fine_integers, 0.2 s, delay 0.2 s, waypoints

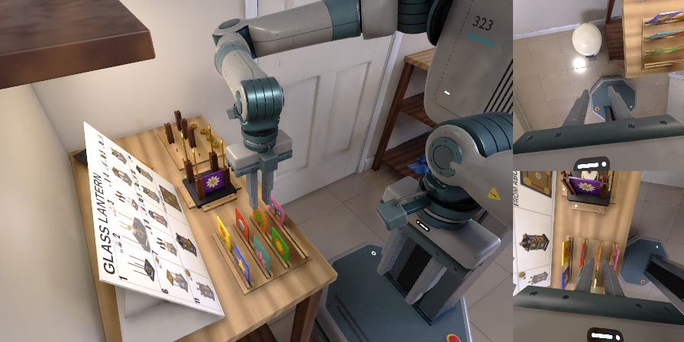R 498 -167 112, 0 0 -100, -100 -5 0, 22. L 407 141 178, 0 0 -100, 6 -100 0, 46. Base. Camera 719 265 630, -33 -67 -66, -90 45 -1
49825,-16721,11180,22712,-21681,-27,2171,40673,14105,17827,-31361,-1008,21,4552,0,0,0

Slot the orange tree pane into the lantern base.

49834,-16657,10982,22727,-21684,-16,2171,40691,14148,17822,-31379,-942,-121,4552,-19,23,-5
